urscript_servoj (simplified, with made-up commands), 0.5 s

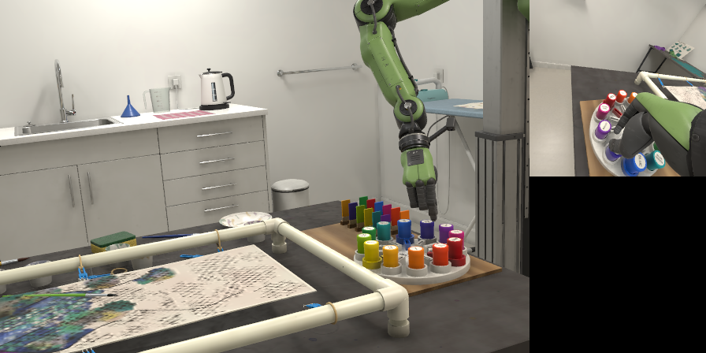R joints -52 64 97 -16 94, 251 -474 92, 3 18 -98, 87 -49 -6, 4, tips 15 33 124, 16 59 125, 7 44 74, -10 40 65. Torso joints 864. Base. Camera 1370 -1036 450, -96 18 -21, 20 98 -7
servoj([-0.9065, 1.1100, 1.6875, -0.2851, 1.6391])
rq_move(246)
set_thumb([0.015, 0.033, 0.124])
set_index([0.016, 0.059, 0.125])
set_middle([0.007, 0.044, 0.074])
set_ring([-0.010, 0.040, 0.065])
set_torso([0.864])
set_base([0.000, 0.000, 0.0000])

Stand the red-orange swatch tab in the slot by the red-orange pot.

servoj([-1.0416, 1.1975, 1.5155, 0.1647, 1.4691])
rq_move(242)
set_thumb([0.015, 0.032, 0.125])
set_index([0.015, 0.061, 0.126])
set_middle([0.006, 0.044, 0.074])
set_ring([-0.010, 0.040, 0.066])
set_base([0.000, 0.000, -0.0005])
